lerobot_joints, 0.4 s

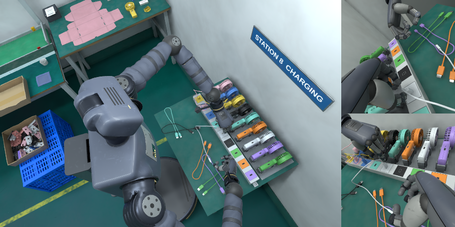R joints 50 49 -92 103 89 -21 33, 396 -47 93, -45 63 -63, 88 41 -23, 10, tips 18 29 106, 18 65 108, 6 43 74, -10 40 66, -22 39 60. L joints 82 42 -123 98 109 -15 -45, 477 110 93, 6 -6 -100, -22 97 -7, 9, tips 15 -30 125, 15 -65 126, 7 -44 73, -10 -41 64, -22 -39 59. Torso joints 814. Base. Camera 234 -307 1224, 0 47 -88, 96 -25 -14
{"right_j1.pos": 49.8, "right_j2.pos": 48.9, "right_j3.pos": -91.6, "right_j4.pos": 102.9, "right_j5.pos": 89.1, "right_j6.pos": -20.7, "right_j7.pos": 32.8, "right_grip.pos": 10, "right_thumb_x.pos": 17.9, "right_thumb_y.pos": 29.1, "right_thumb_z.pos": 105.8, "right_index_x.pos": 17.6, "right_index_y.pos": 64.8, "right_index_z.pos": 108.1, "right_middle_x.pos": 6.3, "right_middle_y.pos": 43.3, "right_middle_z.pos": 74.2, "right_ring_x.pos": -9.8, "right_ring_y.pos": 40.0, "right_ring_z.pos": 66.2, "right_little_x.pos": -21.6, "right_little_y.pos": 39.2, "right_little_z.pos": 59.6, "left_j1.pos": 81.9, "left_j2.pos": 42.4, "left_j3.pos": -122.6, "left_j4.pos": 97.8, "left_j5.pos": 108.7, "left_j6.pos": -15.1, "left_j7.pos": -44.7, "left_grip.pos": 10, "left_thumb_x.pos": 14.9, "left_thumb_y.pos": -30.0, "left_thumb_z.pos": 124.9, "left_index_x.pos": 15.0, "left_index_y.pos": -64.7, "left_index_z.pos": 125.8, "left_middle_x.pos": 6.6, "left_middle_y.pos": -43.8, "left_middle_z.pos": 73.2, "left_ring_x.pos": -10.1, "left_ring_y.pos": -40.6, "left_ring_z.pos": 64.1, "left_little_x.pos": -21.7, "left_little_y.pos": -38.7, "left_little_z.pos": 59.1, "t1.pos": 814.1, "forward.pos": 0.0, "left.pos": 0.0, "turn_left.pos": 0.0}

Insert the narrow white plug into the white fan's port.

{"right_j1.pos": 55.8, "right_j2.pos": 44.4, "right_j3.pos": -95.2, "right_j4.pos": 108.7, "right_j5.pos": 59.6, "right_j6.pos": -38.7, "right_j7.pos": 66.3, "right_grip.pos": 11, "right_thumb_x.pos": 17.5, "right_thumb_y.pos": 29.3, "right_thumb_z.pos": 106.3, "right_index_x.pos": 17.6, "right_index_y.pos": 64.8, "right_index_z.pos": 108.2, "right_middle_x.pos": 6.3, "right_middle_y.pos": 43.4, "right_middle_z.pos": 74.6, "right_ring_x.pos": -9.8, "right_ring_y.pos": 40.0, "right_ring_z.pos": 66.3, "right_little_x.pos": -21.3, "right_little_y.pos": 39.3, "right_little_z.pos": 59.2, "left_j1.pos": 78.5, "left_j2.pos": 50.1, "left_j3.pos": -111.6, "left_j4.pos": 105.3, "left_j5.pos": 116.7, "left_j6.pos": -21.6, "left_j7.pos": -62.8, "left_grip.pos": 9, "left_thumb_x.pos": 14.9, "left_thumb_y.pos": -29.8, "left_thumb_z.pos": 124.2, "left_index_x.pos": 15.1, "left_index_y.pos": -63.6, "left_index_z.pos": 125.7, "left_middle_x.pos": 6.6, "left_middle_y.pos": -43.9, "left_middle_z.pos": 74.0, "left_ring_x.pos": -10.1, "left_ring_y.pos": -40.6, "left_ring_z.pos": 65.9, "left_little_x.pos": -20.9, "left_little_y.pos": -38.7, "left_little_z.pos": 58.7, "t1.pos": 813.9, "forward.pos": 0.0, "left.pos": 0.0, "turn_left.pos": 0.0}
